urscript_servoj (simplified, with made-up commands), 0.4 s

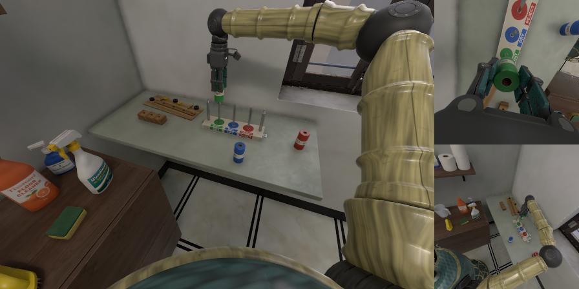R joints 122 34 61 82 -63 -85 -17, 850 -201 1128, 0 0 -100, -83 55 0, 42. Torso joints 611. Base. Head -13 44. Camera 130 -20 1464, 70 -17 -69, -23 -97 0
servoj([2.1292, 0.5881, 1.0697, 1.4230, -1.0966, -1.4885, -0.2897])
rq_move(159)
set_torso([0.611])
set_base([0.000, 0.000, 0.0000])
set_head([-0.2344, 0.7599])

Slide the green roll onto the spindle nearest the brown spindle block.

servoj([2.0816, 0.6016, 1.0660, 1.4544, -1.1351, -1.4393, -0.2705])
rq_move(163)
set_base([0.000, 0.000, -0.0003])
